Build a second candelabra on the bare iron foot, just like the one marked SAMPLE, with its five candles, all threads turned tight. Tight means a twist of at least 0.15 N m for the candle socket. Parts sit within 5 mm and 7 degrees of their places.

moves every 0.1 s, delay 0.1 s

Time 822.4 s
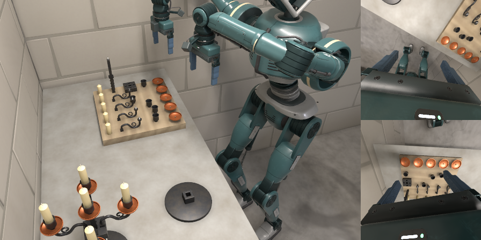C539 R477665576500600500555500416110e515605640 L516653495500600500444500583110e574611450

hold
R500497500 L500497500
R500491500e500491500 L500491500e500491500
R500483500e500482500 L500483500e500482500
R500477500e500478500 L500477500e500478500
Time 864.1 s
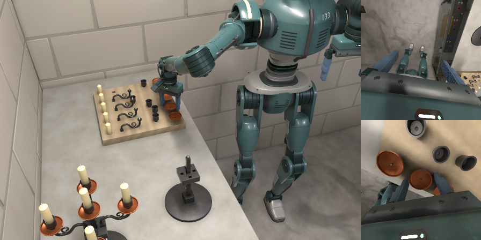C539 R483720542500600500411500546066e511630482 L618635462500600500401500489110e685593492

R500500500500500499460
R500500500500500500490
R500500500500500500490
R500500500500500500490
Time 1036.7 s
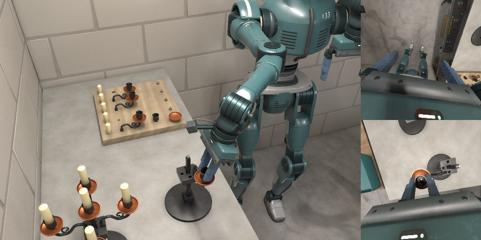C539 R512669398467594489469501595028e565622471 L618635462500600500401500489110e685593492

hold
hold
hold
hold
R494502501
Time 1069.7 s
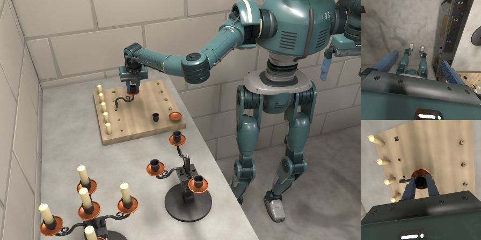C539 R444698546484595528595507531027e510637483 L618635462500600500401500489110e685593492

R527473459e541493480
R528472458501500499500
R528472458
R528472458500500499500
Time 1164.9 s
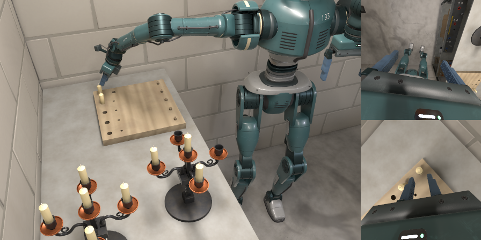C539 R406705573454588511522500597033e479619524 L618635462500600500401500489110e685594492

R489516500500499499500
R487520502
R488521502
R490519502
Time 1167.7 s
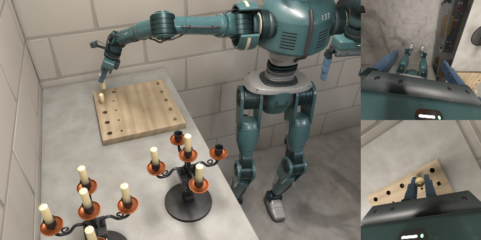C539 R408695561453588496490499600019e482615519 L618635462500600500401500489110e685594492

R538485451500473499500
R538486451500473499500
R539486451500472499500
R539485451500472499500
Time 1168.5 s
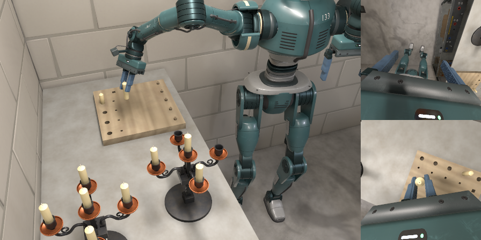C539 R442681518471589464420498559019e505595496 L618635462500600500401500489110e685594492

R541484452501472499500e535484486
R541485452501472499500
R541485453500472499500
R540485455500473499500
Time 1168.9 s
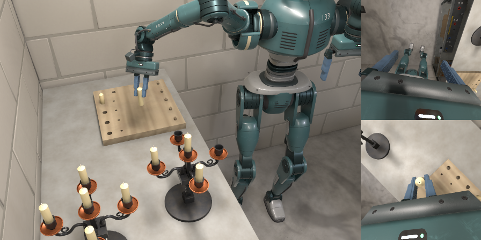C539 R460674497488589456402498521019e521588490 L618635462500600500401500489110e685594492

R541485455501473499500
R541484454501472499500
R540484455500472500500
R540484455500472500500
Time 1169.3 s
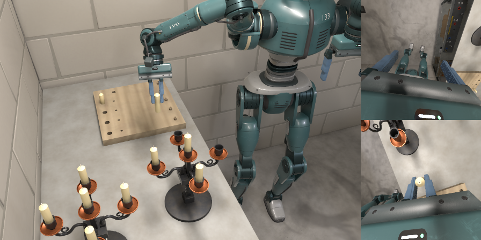C539 R478667477507590456402498480019e537584486 L618635462500600500401500489110e685594492

R540484455500473499500
R540484456500473499500
R540484456499473500500
R539484457499473500500
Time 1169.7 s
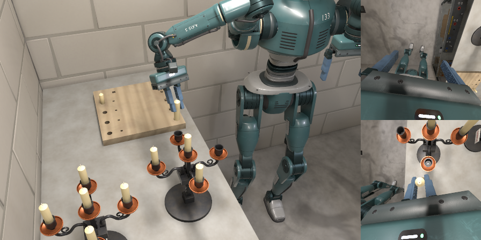C539 R496660457525590464419498441019e550583485 L618635462500600500401500489110e685594492

R539484457500473500500
R538486458500473500500
R535494461500472500500
R531503467499471500500
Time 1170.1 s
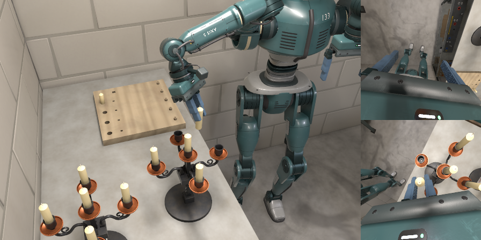C539 R513653438537590477451498413019e557585484 L618635462500600500401500489110e685594492

R519514480499477500500
R507519493499485500500
R501513499500492499500
R499504500
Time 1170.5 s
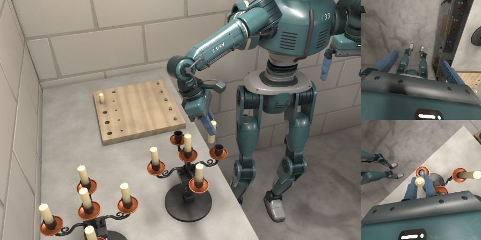C539 R520659431542590490480498402019e556591480 L618635462500600500401500489110e685594492

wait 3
R500500500
hold
hold
R506502498
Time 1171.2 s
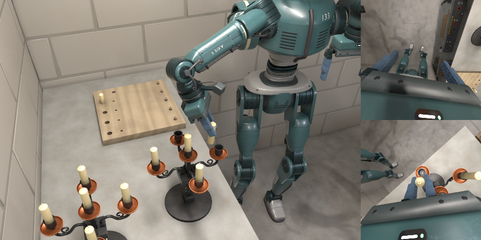C539 R520660431543590490480499402019e555592479 L618635462500600500401500489110e685594492

R513504496
R515505496
R512504497
R506502499
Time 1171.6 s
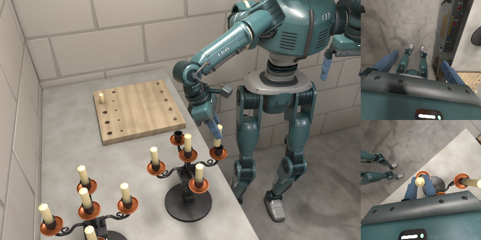C539 R525661430542590490480499402019e558592479 L618635462500600500401500489110e685594492

hold
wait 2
R500500499
R500501499500500499500
R500502499
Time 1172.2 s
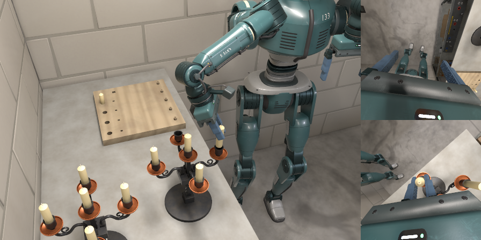C539 R526662429543590490480499402019e560592479 L618635462500600500401500489110e685594492

R500504499
R500505500
R500505500
R500505500
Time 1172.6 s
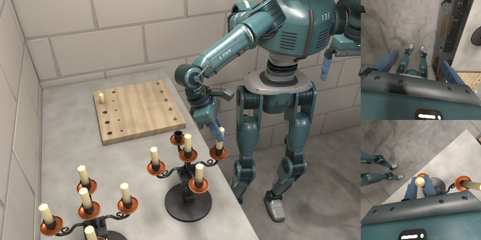C539 R526663429543590490480499402019e559593479 L618635462500600500401500489110e685594492

R500505500
R499505500
R499505500
R499505500
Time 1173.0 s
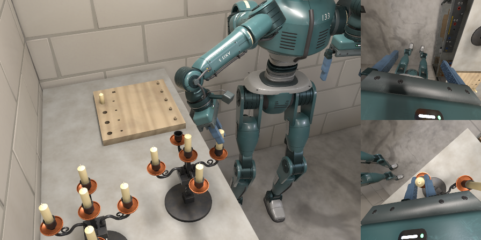C539 R526665429543590490480499402019e559594478 L618635462500600500401500489110e685594492

R499505500
R499505500
R500505500
R500503500
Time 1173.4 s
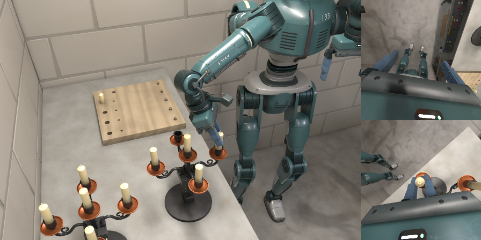C539 R526668429543590490480499402019e558595478 L618635462500600500401500489110e685594492

R500500500
hold
hold
hold
hold
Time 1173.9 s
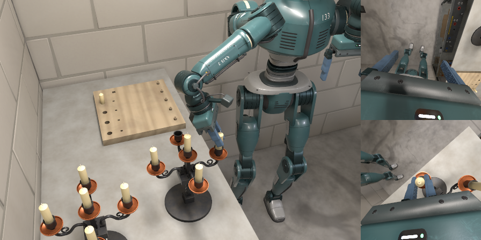C539 R526668429543590490480499402019e558595478 L618635462500600500401500489110e685594492

hold
R500500500500500500514
hold
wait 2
R499499500
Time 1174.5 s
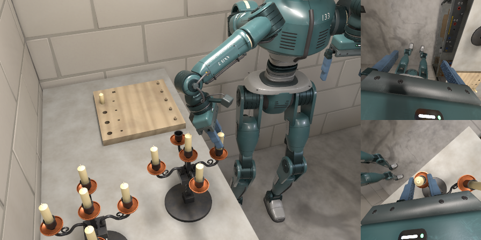C539 R526668429543590490480499402033e558595478 L618635462500600500401500489110e685594492

R496493500
R493485501
R489476503
R485473506500501500500
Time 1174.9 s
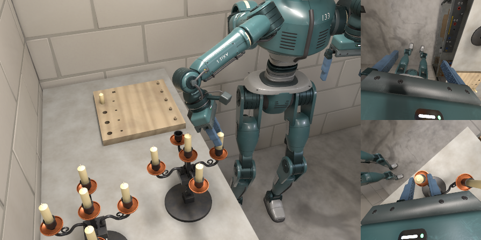C539 R524665429543590490480499402033e557594478 L618635462500600500401500489110e685594492

R480486515500507500500
R475503525500514500500
R470513534500519500500
R465516540500522499500
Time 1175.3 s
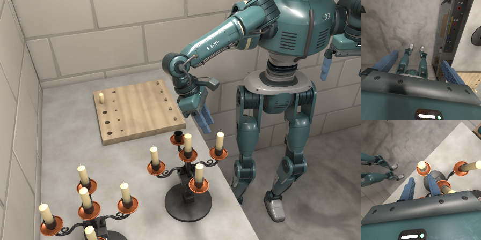C539 R516659436542590485470499405033e554589481 L618635462500600500401500489110e685594492

R463517542500523499500
R462517542500523500500
R463517542501523500500
R463517543501524500500
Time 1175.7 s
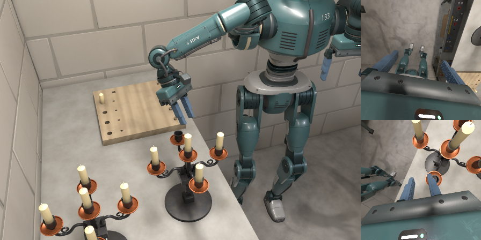C539 R499666454535589471439498421033e547587482 L618635462500600500401500489110e685594492

R462517543500524500500
R461517543500523500500
R461517544501523500500
R462517544501524500500
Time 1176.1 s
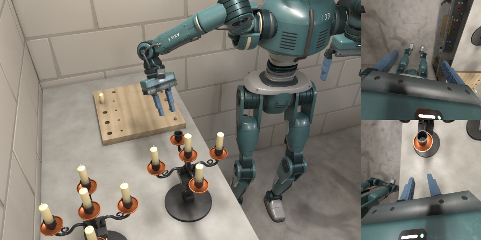C539 R482674473523589460414499448033e534588484 L618635462500600500401500489110e685594492

R462517544500524500500
R461517544500523500500
R460517545500524500500
R461517545500524500500
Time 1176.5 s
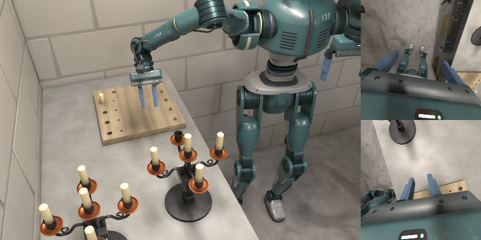C539 R465681493508589454402500482033e517593489 L618635462500600500401500489110e685594492

R461517545500524500500
R461516545500524501500
R461516545500524501500
R461516545500523500500
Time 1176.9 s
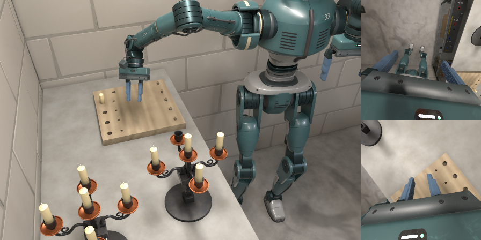C539 R448689513491588454402500519033e501599498 L618635462500600500401500489110e685594492

R461517546500524500500
R461517546500524501500
R461517546501524501500
R462516546501524500500
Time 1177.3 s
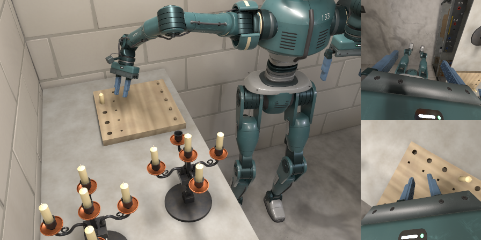C539 R431696534476588460415500553033e488608510 L618635462500600500401500489110e685594492

R463515545500523500500
R466514541500521501500
R474511531500516501500
R483507520500511501500
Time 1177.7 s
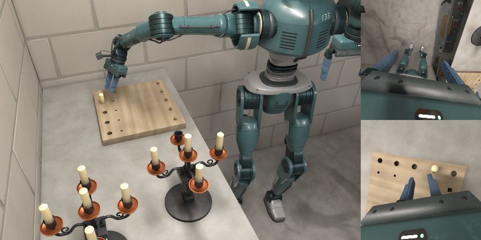C539 R415703554464589471438501579033e480618523 L618635462500600500401500489110e685594492

R491503509
hold
R500500500
hold
hold
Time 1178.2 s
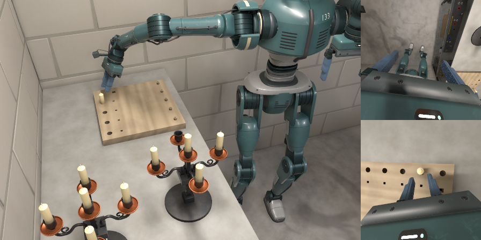C539 R410705559460588475446500584033e478621527 L618635462500600500401500489110e685594492

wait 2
R496508497500501500500
R492517495501501500500
R490521494
R490521494
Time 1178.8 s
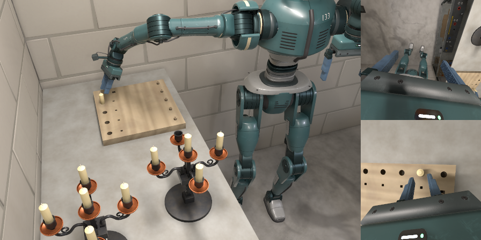C539 R408709558460588475447500585033e478622528 L618635462500600500401500489110e685594492

R491519495
R493516496
R496510497
R498503499
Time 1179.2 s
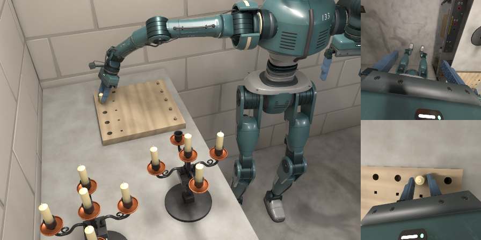C539 R404717556460589476447499585033e476626534 L618635462500600500401500489110e685594492

hold
hold
R500500500500500500467
R500500500
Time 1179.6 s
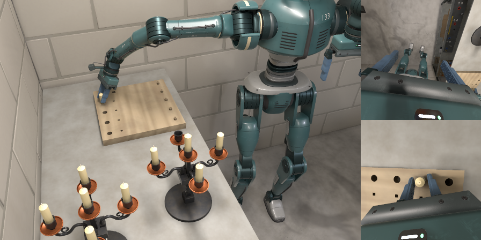C539 R404718556460588476447499585033e476626534 L618635462500600500401500489110e685594492

hold
hold
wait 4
R500499500
R500495500
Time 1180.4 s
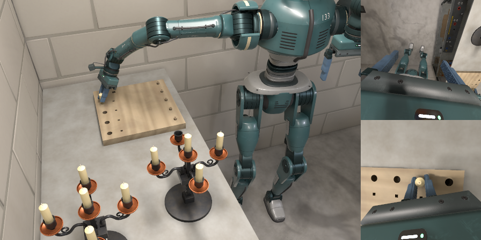C539 R404718555460588476447499585019e476626534 L618635462500600500401500489110e685594492

R500489500
R500482500
R502477498
R511479487500497500500
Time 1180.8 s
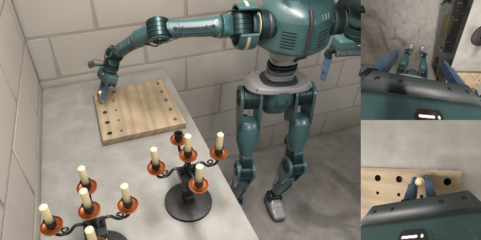C539 R404713555460588476447499585019e477624532 L618635462500600500401500489110e685594492

R521482473500493500500
R530481463500489500500
R536478458499488500500
R538477455499487499500
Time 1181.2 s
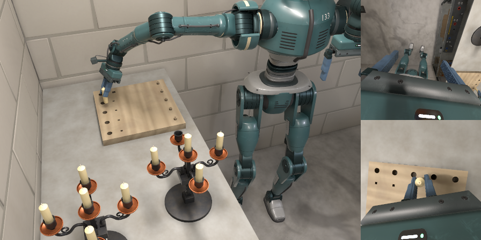C539 R412705545462588472439499579019e481616520 L618635462500600500401500489110e685594492

R537478455500487499500
R537478455500487499500
R539477454499487499500
R538478455499487500500
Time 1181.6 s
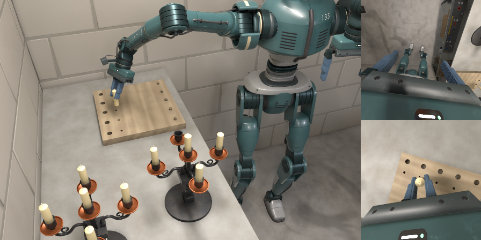C539 R429694526468588465425499566019e493603505 L618635462500600500401500489110e685594492

R538477455499487500500
R538477455500487499500
R539478454500487499500e542477483
R538478455499487499500
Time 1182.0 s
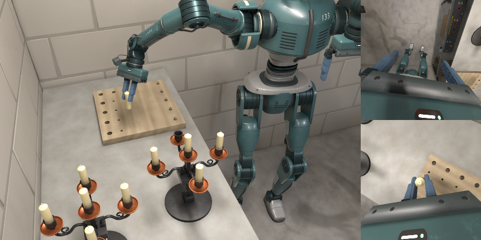C539 R446684506475588459414499551019e510593493 L618635462500600500401500489110e685594492

R538477456499487499500
R538477456500488500500
R538477456500488500500
R538477456499487499500
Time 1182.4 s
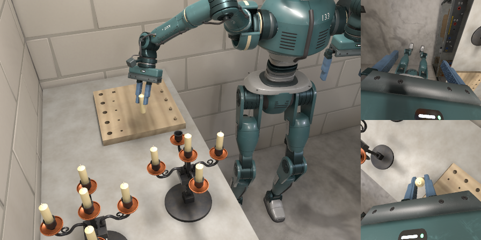C539 R462674486483588455406500534019e530585488 L618635462500600500401500489110e685594492

R537477457499487499500
R537477457499488500500
R537477456499488500500e538493503
R536479458500488499500e532495504
